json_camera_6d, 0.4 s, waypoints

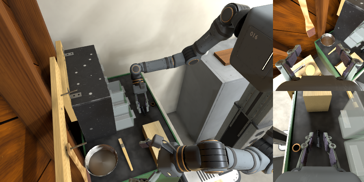R 38 103 1096, 19 98 0, -97 19 -16, 32. L -1 216 584, -78 27 56, 25 -69 68, 106. Camera 894, -1 -68 -73
{"right": {"position": [0.038, 0.103, 1.096], "rotation": [0.155, -0.031, -0.987, -0.970, 0.185, -0.158], "gripper": 0.032}, "left": {"position": [-0.001, 0.216, 0.584], "rotation": [-0.571, -0.669, -0.477, 0.250, -0.694, 0.675], "gripper": 0.106}}

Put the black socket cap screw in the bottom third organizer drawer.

{"right": {"position": [0.038, 0.103, 1.096], "rotation": [0.155, -0.030, -0.987, -0.970, 0.184, -0.158], "gripper": 0.000}, "left": {"position": [-0.001, 0.216, 0.584], "rotation": [-0.570, -0.669, -0.477, 0.250, -0.694, 0.675], "gripper": 0.106}}
